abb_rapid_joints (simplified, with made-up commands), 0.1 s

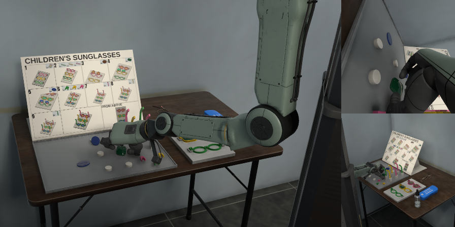R joints 23 -12 86 24 -17 -68, 517 -166 16, 34 -50 -80, 93 30 20, 24, tips 23 26 128, 22 86 130, 8 53 90, -13 48 80. Torso joints 725. Base. Camera 8 897 722, 27 -86 -43, -94 -33 6
MoveAbsJ [22.7,-12.1,86.3,23.7,-16.8,-68.3], v10, fine, tool0;
g_MoveTo 23.6;
Set_thumb [22.5,26.3,128.4];
Set_index [22.4,85.5,130.0];
Set_middle [8.1,52.6,89.6];
Set_ring [-13.3,48.0,80.1];
Set_torso [724.9];
Set_base [0.0,0.0,0.0];

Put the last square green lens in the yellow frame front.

MoveAbsJ [22.6,-11.9,85.6,24.0,-16.3,-68.6], v30, fine, tool0;
g_MoveTo 23.2;
Set_thumb [22.5,26.3,128.3];
Set_index [22.3,85.6,130.0];
Set_middle [8.1,51.8,89.7];
Set_ring [-13.3,47.9,80.2];
Set_base [0.2,0.0,0.0];
